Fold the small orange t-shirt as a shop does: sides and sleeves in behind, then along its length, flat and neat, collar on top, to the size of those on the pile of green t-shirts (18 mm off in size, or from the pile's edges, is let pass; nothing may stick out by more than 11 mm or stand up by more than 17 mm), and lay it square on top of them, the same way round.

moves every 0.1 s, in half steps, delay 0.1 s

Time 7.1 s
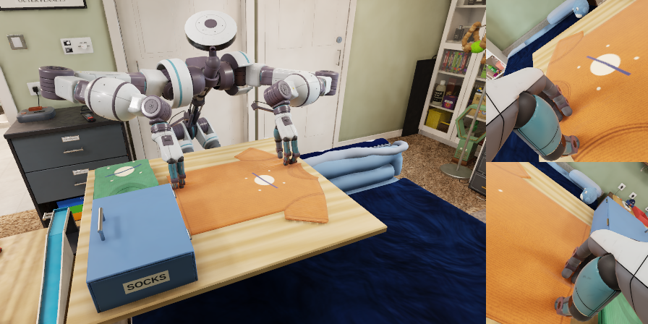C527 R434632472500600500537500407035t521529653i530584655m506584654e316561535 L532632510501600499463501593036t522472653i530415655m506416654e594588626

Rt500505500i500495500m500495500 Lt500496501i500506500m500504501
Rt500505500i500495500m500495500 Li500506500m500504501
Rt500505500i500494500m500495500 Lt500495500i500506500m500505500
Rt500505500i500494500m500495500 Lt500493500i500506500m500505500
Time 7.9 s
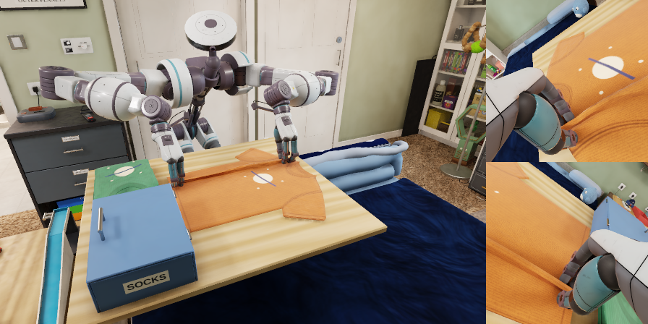C527 R434632472500600500537500407012t521539654i530571655m506572655e316561535 L532632510500600499463501593014t522463653i529429655m506428654e594588626

Rt500507500i500493500m500495500 Li500505500m500504500
Rt500507500i500493500m500495500 Lt499496500i500506500m500504500
R498508500t500507500i500493499m500495500 Lt499496500i500506499m500504500
Rt500508499m500494499 Lt500495500i500506499m500504500
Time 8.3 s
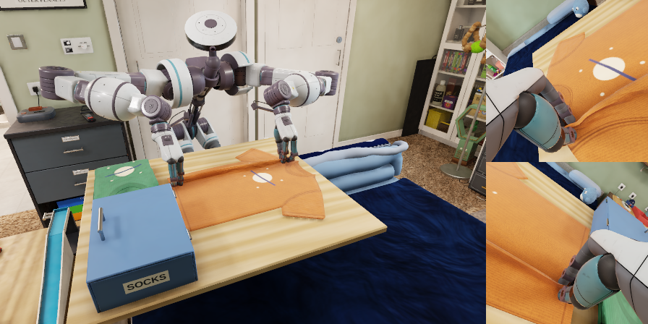C527 R434632472500600500537500407000t521545654i530565656m506566655e316561535 L532632510500600499463501593004t522459653i529435655m506433654e594588626

Rt500505498i500494498m500499499 Lt500494500m500504500
Rt501517495i499487496m500495498 Lt500498499i500502499m500505500
Rt502527490i499481492m500493496 Lt500491498i500507498m500502499
Rt503533487i498477490m501490496 Lt502479494i499514495m501506497
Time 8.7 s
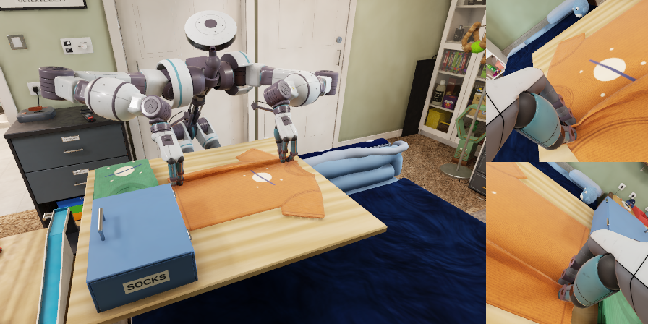C527 R434632472500600500537500407000t521546654i530564655m506563654e316561535 L532632510500600499463501593002t521459654i530438655m506437655e594587626

Rm501492496 Lt503469489i499518492m501508496
Lt503467487i499521490m501509495
hold
hold
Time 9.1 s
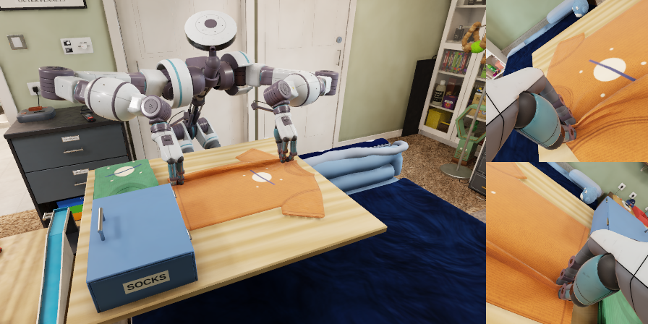C527 R434632472499600500537500407000t522548654i533563655m506562654e316561535 L532632510500600500463500593000t521457654i529437655m506437654e594587626

Li500522491
hold
R500506498 L502506498
R500498498 L502500498i501521491
R502490498 L504490498
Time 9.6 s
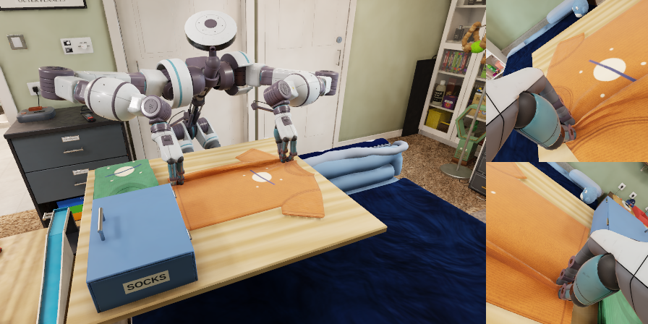C527 R434632472499600500537500407000t522548654i533563655m506562654e316561535 L532632510500600500463500593000t521457654i527438655m506437654e594587625

R502478494500500498500 L506478494
R502466492 L506468492
R505462488 L504464490
R507462486 L507464486
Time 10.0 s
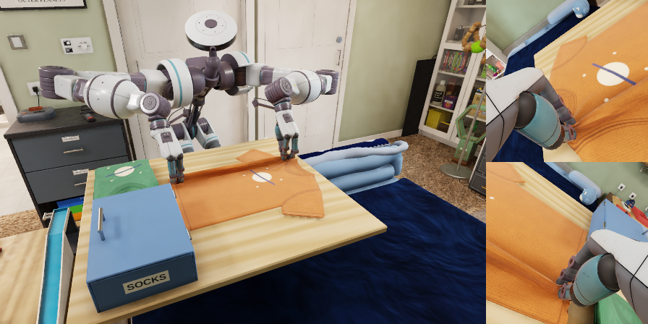C527 R435628470500600500537500407000t522548654i533563655m506562654e316560536 L533628509500600500463500593000t521457654i529438655m506437654e594586625

R507464480 L511466480
R509466478 L511466478e494478490
R509470474 L509468476e493480486
R509470472 L511470474e491482484
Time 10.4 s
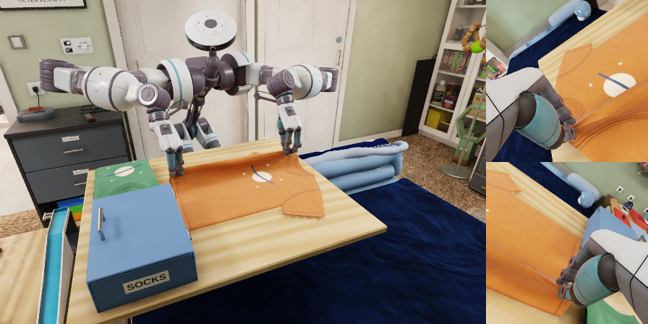C527 R436620467500600501537500407000t522548654i533563655m506562654e319553535 L535620506500600500463500593000t521457654i529438655m506438653e593582623

R507476476 L511478476e494488490
R507482482 L509482482
R502494490 L504492490
L500496496
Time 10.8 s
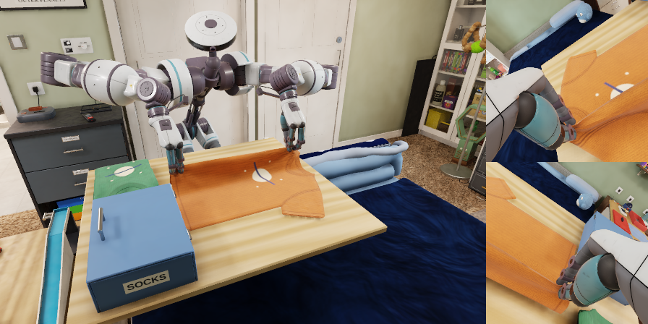C527 R438615462500600501537501407000t522548654i533563655m506562654e322548534 L537615501500600500463500593000t521457654i529438655m506438653e591579620

R500500500
hold
hold
hold
hold
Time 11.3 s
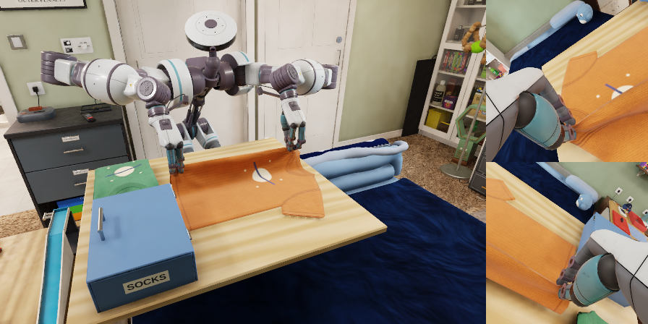C527 R438615461500600500537500407000t522548654i533563655m506562654e323548534 L537615500500600500463500593000t521457654i529438655m506438653e591579620

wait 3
R502494494 L502494496
R505486488 L505486488
R507474480 L509474480
R509466474 L511466474
R511460468 L513458471
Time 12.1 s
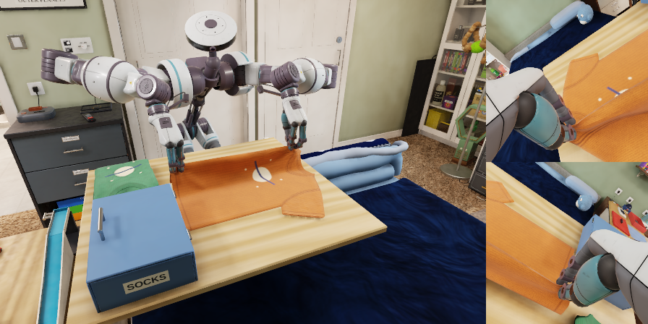C527 R439612459500600500537500407000t522548654i533563655m506562654e324545533 L538612498500600500463500593000t521457654i529438655m506438653e590578618

R514458467 L514458467
R514456467 L516458467e485476479
R513458469 L516458467e485472481
R511456468 L514456467e483474479
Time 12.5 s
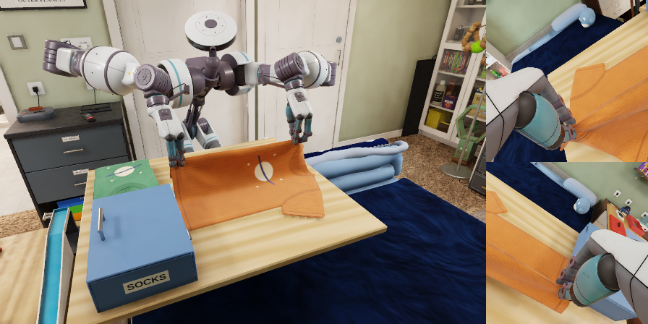C527 R442603452500600501537501407000t522548654i533563655m506562654e330538532 L541604491500600500463500593000t521457654i529438655m506439653e587573614

R512456466 L514458467e483480479
R512458466 L515458469e483480479
R514458467 L513458469e481474479
R511458468 L513458469
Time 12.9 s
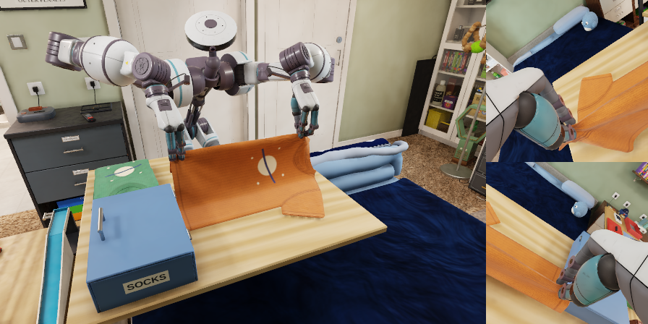C527 R444594446500600501537501407000t522548654i533563655m506562654e336532531 L543594485500600500463500593000t521457654i529438655m506439653e583568609

R511462472498498500500 L511462470
R507472478 L509472478
R505480484 L507480484
R502490492 L504490492
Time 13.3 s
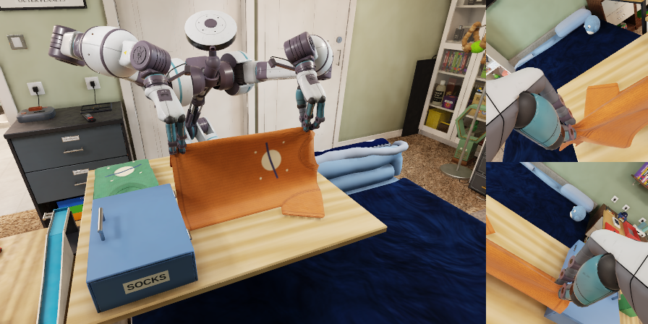C527 R447586440500600500538500407000t522548654i533563655m506562654e341528529 L546587479500600500463500593000t521457654i529438655m506439653e579564605

hold
hold
hold
hold
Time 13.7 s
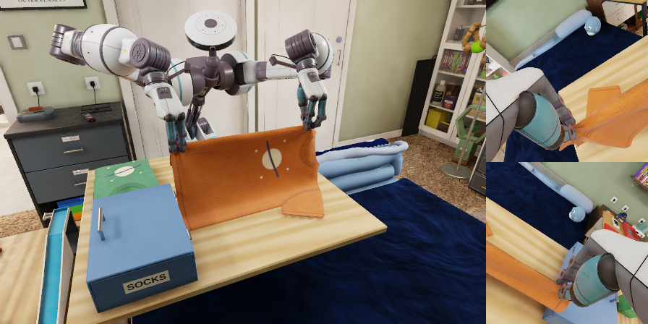C527 R447585439500600500538500407000t522548654i533563655m506562654e342527529 L546585478500600500463500593000t521457654i529438655m506439653e579564605

L500500500500500502500
hold
hold
hold
